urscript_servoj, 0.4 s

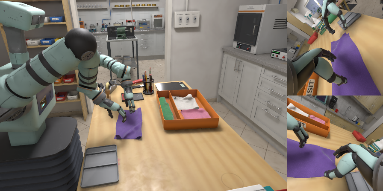R joints 129 31 -114 129 -138 86 -37, 397 -27 994, 16 21 -96, 84 -55 2, 55, tips 12 6 104, 18 73 105, 3 73 105. L joints 73 63 -67 111 109 -58 1, 457 107 968, 0 1 -100, -27 96 1, 63, tips 12 -1 104, 18 -77 105, 4 -77 106. Torso joints 262. Base. Camera 432 -791 1448, 11 90 -41, 99 -13 -3
servoj([2.2542, 0.5334, -1.9901, 2.2531, -2.4037, 1.4955, -0.6497]) # right
rq_move(82) # right
set_thumb([0.012, 0.006, 0.104]) # right
set_index([0.018, 0.073, 0.105]) # right
set_middle([0.003, 0.073, 0.105]) # right
servoj([1.2738, 1.0995, -1.1730, 1.9322, 1.9074, -1.0195, 0.0156]) # left
rq_move(55) # left
set_thumb([0.012, -0.001, 0.104]) # left
set_index([0.018, -0.077, 0.105]) # left
set_middle([0.004, -0.077, 0.106]) # left
set_torso([0.262])
set_base([0.000, 0.000, 0.0000])

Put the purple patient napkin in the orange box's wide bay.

servoj([2.2486, 0.4292, -1.9176, 2.1806, -2.3175, 1.6401, -0.4963]) # right
set_thumb([0.013, 0.006, 0.104]) # right
servoj([1.2912, 0.9851, -1.1579, 1.7961, 2.0336, -1.0968, -0.1752]) # left
set_thumb([0.012, -0.002, 0.104]) # left
set_middle([0.004, -0.077, 0.105]) # left
